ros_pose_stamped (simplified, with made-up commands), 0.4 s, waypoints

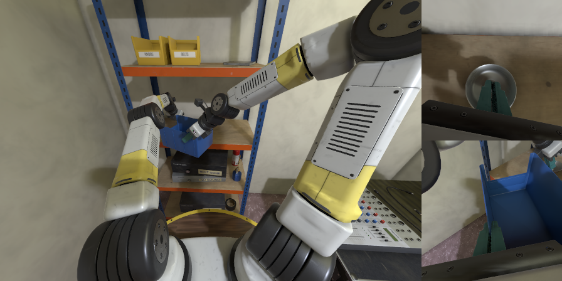R 505 104 146, 38 61 -70, 87 -49 3, 3. L 940 209 29, 54 -19 -82, -34 -94 0, 6. Camera -45 -1 476, 85 -1 -53, -1 -100 0
right_pose: {position: {x: 0.5045, y: 0.1042, z: 0.1463}, orientation: {x: -0.793, y: -0.469, z: -0.345, w: 0.183}}
right_gripper: {position: 0.0028}
left_pose: {position: {x: 0.9402, y: 0.2089, z: 0.0290}, orientation: {x: 0.939, y: -0.167, z: 0.296, w: 0.051}}
left_gripper: {position: 0.0057}

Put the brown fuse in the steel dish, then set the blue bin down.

right_pose: {position: {x: 0.5049, y: 0.1043, z: 0.1470}, orientation: {x: -0.791, y: -0.469, z: -0.348, w: 0.181}}
right_gripper: {position: 0.0004}
left_pose: {position: {x: 0.9402, y: 0.2083, z: 0.0280}, orientation: {x: 0.939, y: -0.167, z: 0.296, w: 0.051}}
left_gripper: {position: 0.0207}
